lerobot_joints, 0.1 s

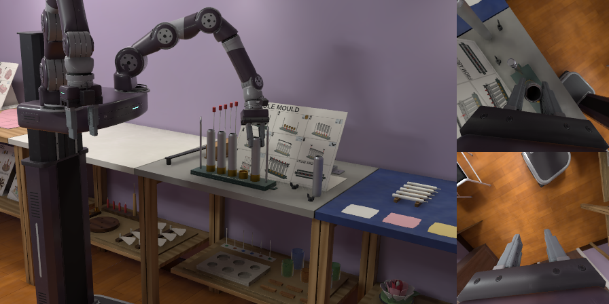R joints 40 22 -14 134 0 38 -15, 300 -388 315, 0 0 -100, 42 91 0, 47. L joints 24 54 4 94 50 33 58, 515 289 156, 24 -35 -91, -82 -58 1, 32. Torso joints 811. Base. Camera 1227 -1514 649, -40 88 -26, 91 42 1
{"right_j1.pos": 39.9, "right_j2.pos": 22.5, "right_j3.pos": -13.6, "right_j4.pos": 133.6, "right_j5.pos": 0.1, "right_j6.pos": 37.8, "right_j7.pos": -15.2, "right_grip.pos": 50, "left_j1.pos": 24.0, "left_j2.pos": 53.8, "left_j3.pos": 4.2, "left_j4.pos": 94.2, "left_j5.pos": 49.8, "left_j6.pos": 33.0, "left_j7.pos": 57.8, "left_grip.pos": 34, "t1.pos": 810.7, "forward.pos": 0.0, "left.pos": 0.0, "turn_left.pos": 0.0}

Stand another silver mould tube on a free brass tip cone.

{"right_j1.pos": 39.9, "right_j2.pos": 22.5, "right_j3.pos": -13.7, "right_j4.pos": 133.6, "right_j5.pos": 0.1, "right_j6.pos": 37.9, "right_j7.pos": -15.1, "right_grip.pos": 50, "left_j1.pos": 23.9, "left_j2.pos": 54.0, "left_j3.pos": 4.3, "left_j4.pos": 94.2, "left_j5.pos": 50.0, "left_j6.pos": 32.9, "left_j7.pos": 57.6, "left_grip.pos": 47, "t1.pos": 810.6, "forward.pos": 0.0, "left.pos": 0.0, "turn_left.pos": 0.0}
